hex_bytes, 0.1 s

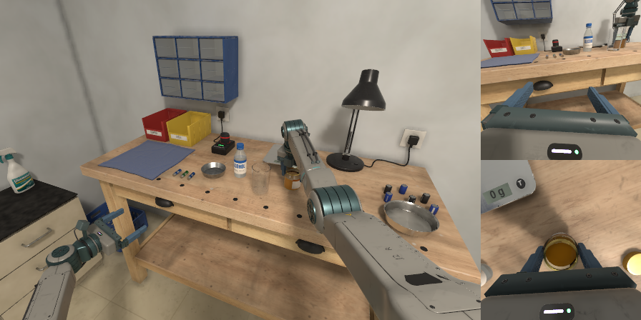R 209 502 804, 13 98 16, 79 0 -61, 68. L -375 571 621, 53 6 85, 83 16 -53, 110. Camera 556, 0 47 88, 100 0 0

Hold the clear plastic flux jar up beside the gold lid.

8028047E68008008007AB81B7F7805800800800000
